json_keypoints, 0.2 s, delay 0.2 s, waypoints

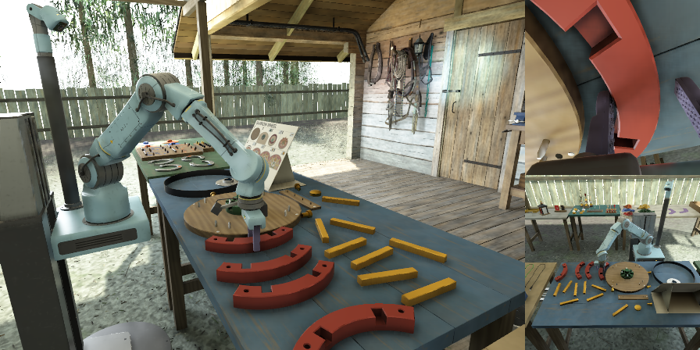R 407 -465 29, -1 1 -100, -21 -98 0, 53. Base. Camera 83 -1197 413, 43 87 -25, 89 -45 -3
{"arm": {"points": [408.0, -465.8, 148.7, 414.9, -429.6, 28.9, 399.5, -500.6, 28.6]}, "base": [0.0, 0.0, 0.000]}

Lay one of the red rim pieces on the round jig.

{"arm": {"points": [408.3, -466.2, 140.5, 415.4, -430.2, 20.7, 400.0, -501.1, 20.4]}}
